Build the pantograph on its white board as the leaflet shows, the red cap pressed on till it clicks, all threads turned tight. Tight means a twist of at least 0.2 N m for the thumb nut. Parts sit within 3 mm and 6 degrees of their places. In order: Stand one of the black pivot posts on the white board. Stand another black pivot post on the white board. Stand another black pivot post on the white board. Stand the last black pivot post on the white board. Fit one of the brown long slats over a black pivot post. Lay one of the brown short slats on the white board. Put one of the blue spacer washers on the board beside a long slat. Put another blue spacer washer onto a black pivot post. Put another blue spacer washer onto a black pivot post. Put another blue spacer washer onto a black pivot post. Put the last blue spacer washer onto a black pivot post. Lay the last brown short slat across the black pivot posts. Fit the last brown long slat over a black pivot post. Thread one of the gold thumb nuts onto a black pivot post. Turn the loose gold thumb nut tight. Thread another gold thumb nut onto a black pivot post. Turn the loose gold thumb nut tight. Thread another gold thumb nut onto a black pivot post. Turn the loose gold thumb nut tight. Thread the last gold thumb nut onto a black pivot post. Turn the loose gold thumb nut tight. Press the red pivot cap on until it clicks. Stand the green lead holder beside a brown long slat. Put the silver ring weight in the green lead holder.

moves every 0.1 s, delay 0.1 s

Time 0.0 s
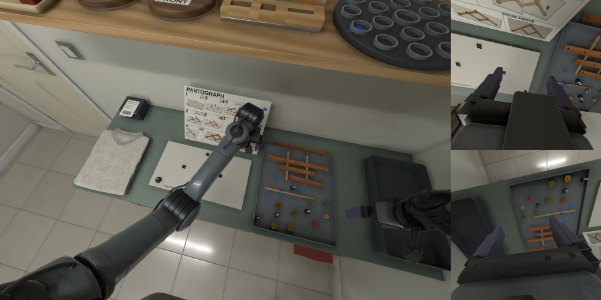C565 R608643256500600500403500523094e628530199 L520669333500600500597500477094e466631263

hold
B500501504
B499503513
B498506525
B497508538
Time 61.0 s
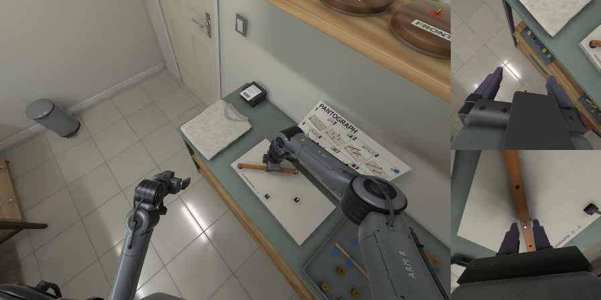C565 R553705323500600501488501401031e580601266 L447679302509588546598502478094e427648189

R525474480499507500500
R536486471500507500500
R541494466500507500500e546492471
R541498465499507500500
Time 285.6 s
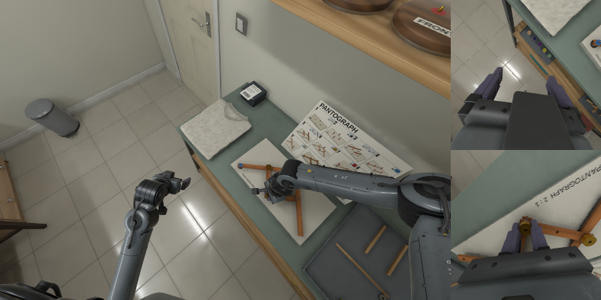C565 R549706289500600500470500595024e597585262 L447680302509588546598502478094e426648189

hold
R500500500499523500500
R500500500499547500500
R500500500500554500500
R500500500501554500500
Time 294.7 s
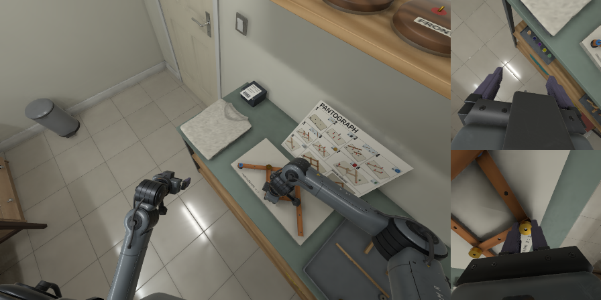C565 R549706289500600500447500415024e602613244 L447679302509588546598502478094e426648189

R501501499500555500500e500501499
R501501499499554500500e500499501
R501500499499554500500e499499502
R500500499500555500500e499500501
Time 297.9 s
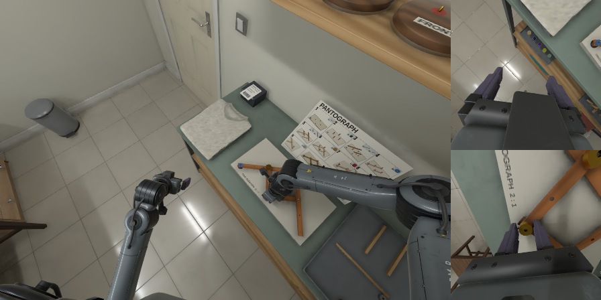C565 R549706289500600500565500576033e597587262 L447679302509588546598502478094e426648189

R501500500500446500500e500500500
R500501500500445500500e500501500
R500500500500449500500
R500500500500469500500
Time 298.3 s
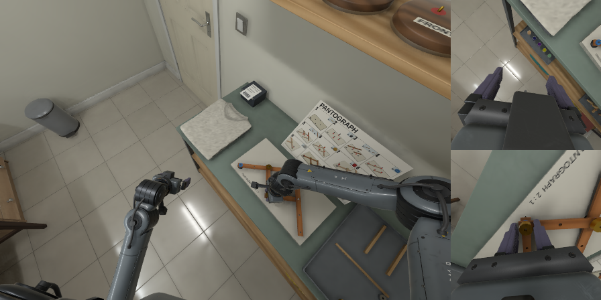C565 R549706289500600500488500599033e598587261 L447680302509588546598502478094e426648189

R500499501500489500500
hold
R500500499500500500467
hold
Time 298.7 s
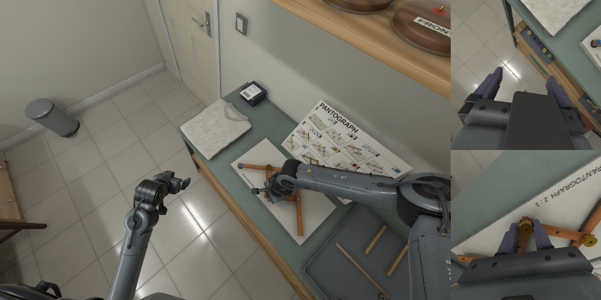C565 R549706289500600500470500595033e597585262 L447679302509588546598502478094e426648189

hold
hold
hold
hold
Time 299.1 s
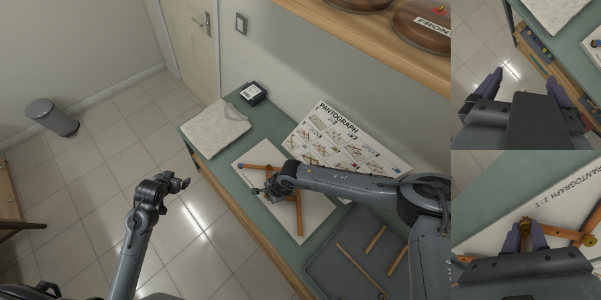C565 R549706288500600500470500595025e597585262 L447679302509588546598502478094e426648189

R500501500500523500500
R500501500500545500500
R500500500500552500500
R500500500500553500500
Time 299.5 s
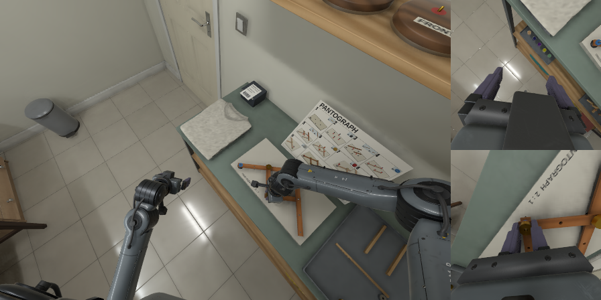C565 R549706288500600500513500599024e598588261 L447679302509588546598502478094e426648189

R500501500500554500500
R500501500500553500500
R500501500500553500500
R501501500500553500500
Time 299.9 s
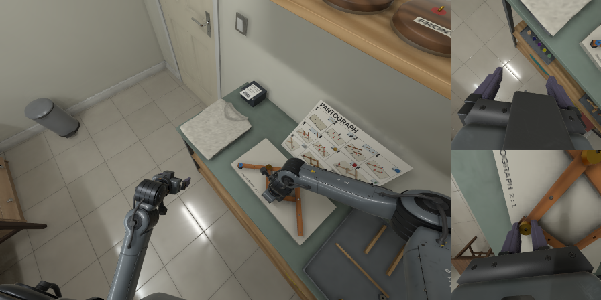C565 R549706288500600500581500558024e601595256 L447679302509588546598502478094e426648189

R501500500500553500500
R501500500500553500500
R501501500500553499500
R501501500500553499500
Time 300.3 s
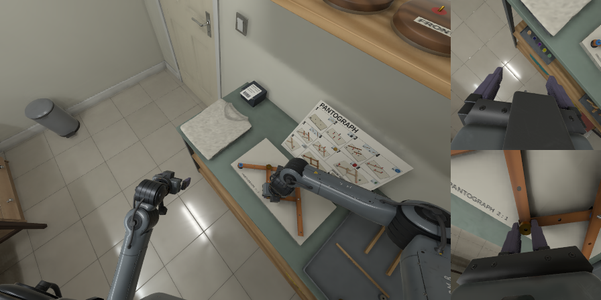C565 R549706288499600500598501481024e603601252 L447679302509588546598502478094e426648189

R501500500500553499500e500509494
R501501500500552499500
R501501500499552500500
R501500500499553500500
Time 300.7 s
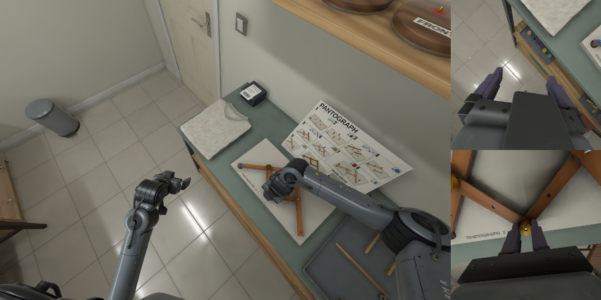C565 R549706289500600500554500416024e603606249 L447680302509588546598502478094e426648189

R501501500500554499500
R501501500500553500500
R501500500499553500500e498509495
R501501500499553500500e498506497
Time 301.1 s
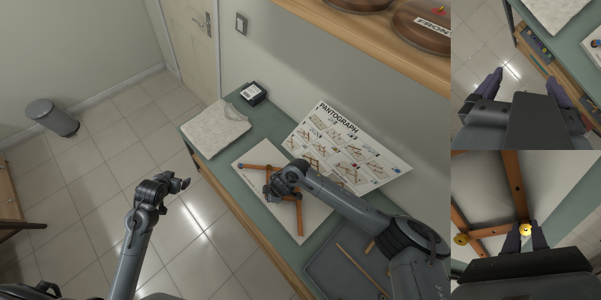C565 R549706289500600501476501403024e603612245 L447680302509588546598502478094e426648189

R501501500499553500500e499501500
R501501500500552500500
R501500500500543500500e500502498
R501500500500532500500e501496502
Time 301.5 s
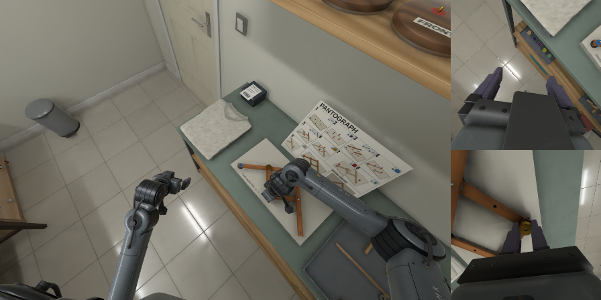C565 R549706289500600500416500446024e602614244 L447680302509588546598502478094e426648189

R501500500500518500500
R500500500500507500500
hold
hold
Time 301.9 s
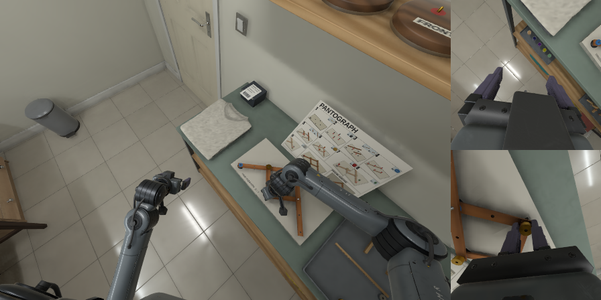C565 R549706288500600500406500465025e602613244 L447680302509588546598502478094e426648189

R500500501500501500510
R500500501500501500509
hold
hold
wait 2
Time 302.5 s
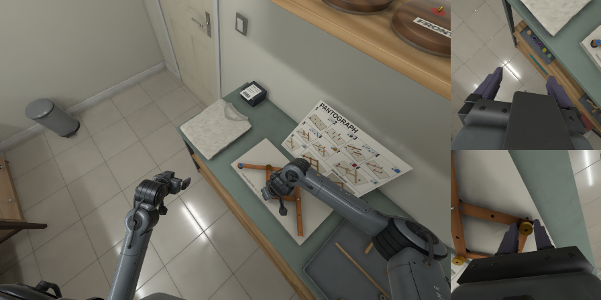C565 R549706289500600500406500466034e602613244 L447680302509588546598502478094e426648189

hold
R500501499
hold
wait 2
R500489500500495500500e504488506
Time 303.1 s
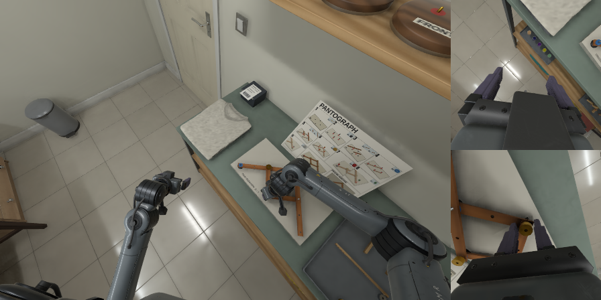C565 R549707288500600500406500466034e602613244 L447680302509588546598502478094e426648189

R501479498500489500500e510477509
R508474489500486500500e518470504
R515475476500484500500e525467496
R522483464500483500500e530472484
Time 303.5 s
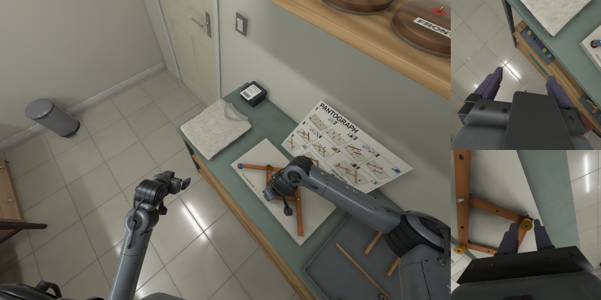C565 R550699286500600500411500454034e606605246 L447680302509588546598502478094e426648189

R526492457499483500500e531483472
R527497454499483500500e530489464
R528500454499482500500e529490460
R528501454500482500500e526490457
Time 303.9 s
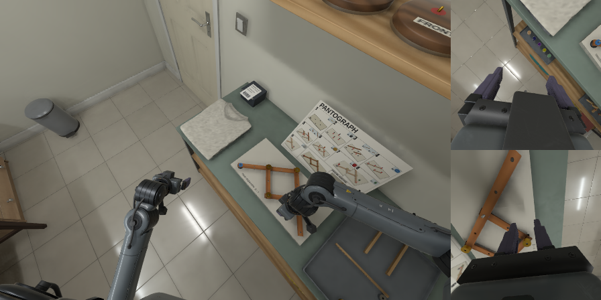C565 R561694269500600500426500432034e620596235 L447679302509588546598502478094e426648189

R528500454500483500500e524488454
R528500454500483500500
R528500454500483500500
R528500454500483500500
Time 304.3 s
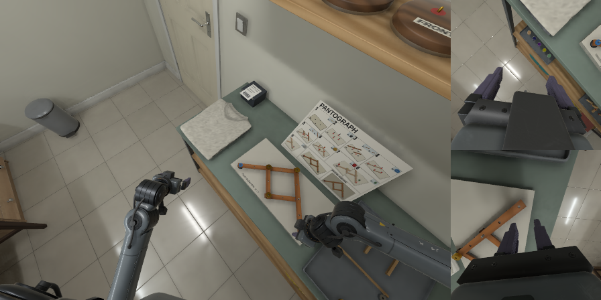C565 R574694248500600500447500415034e631590215 L447680302509588546598502478094e426648189

R528500455500483500500
R528501455499483500500
R528500454500483500500
R527500454500483500500
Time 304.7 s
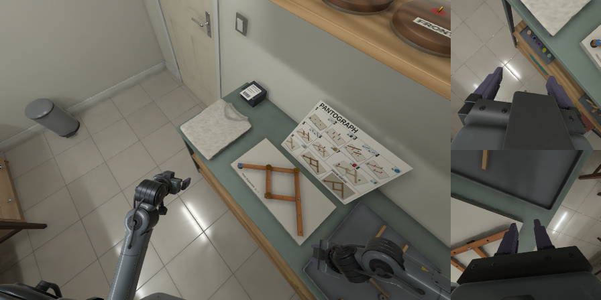C565 R586694228500600500471500404034e636582191 L447680302509588546598502478094e426648189

R528500454500482500500
R528500455500482500500
R528500455500483500500e488473458
R526503457500483500500
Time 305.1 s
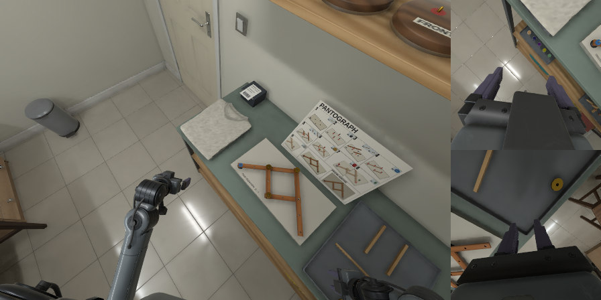C565 R599694208500600500497500400034e633569169 L447680302509588546598502478094e426648189

R524505462501482500500
R519509469500483500500
R513512479500486500500
R506511489500491500500
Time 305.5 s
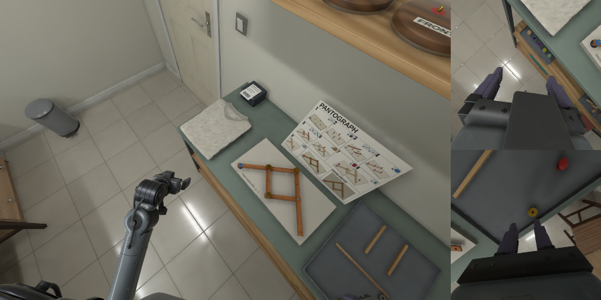C565 R609696191500600500523500403034e629561158 L447680302509588546598502478094e426648189

R502508496500495500500
hold
R501501500500499500500
hold
